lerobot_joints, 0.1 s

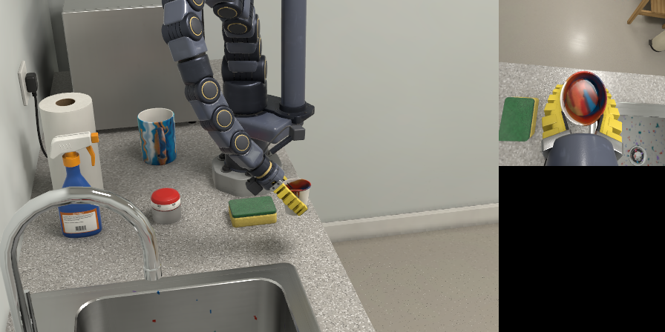R joints -29 14 14 32 27 10 32, 188 248 119, -45 48 -76, 72 70 2, 38. Camera 1186 857 816, -72 -51 -47, -57 82 -2
{"j1.pos": -29.2, "j2.pos": 13.9, "j3.pos": 14.3, "j4.pos": 32.2, "j5.pos": 27.5, "j6.pos": 10.2, "j7.pos": 32.0, "grip.pos": 43}

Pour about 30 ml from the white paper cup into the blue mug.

{"j1.pos": -21.5, "j2.pos": 11.5, "j3.pos": 13.4, "j4.pos": 33.5, "j5.pos": 29.3, "j6.pos": 10.4, "j7.pos": 35.8, "grip.pos": 37}
